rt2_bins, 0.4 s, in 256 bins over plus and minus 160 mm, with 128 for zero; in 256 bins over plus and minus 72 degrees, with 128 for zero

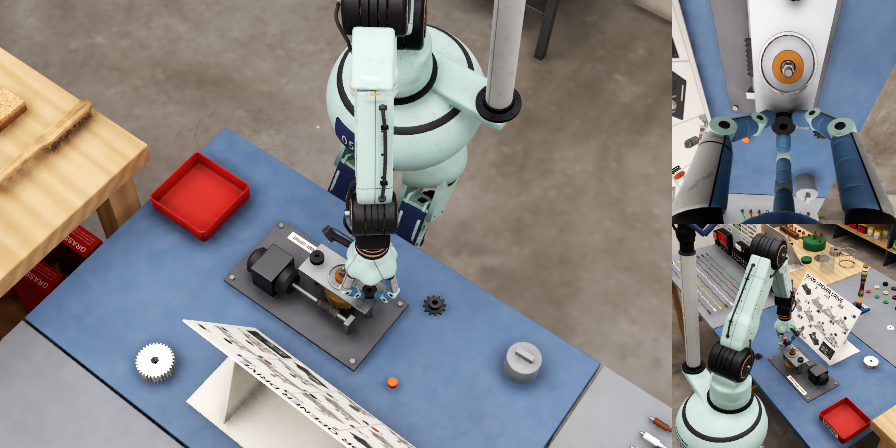R 345 224 110, 1 1 -100, -90 44 0, 21, tips 0 -19 146, 16 10 146, -16 8 145. Base. Camera 1095 720 1711, -43 -33 -84, -60 80 0

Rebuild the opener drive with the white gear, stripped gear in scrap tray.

0 128 129 127 127 128 205 213 128 115 134 142 139 136 113 136 136 128 128 128
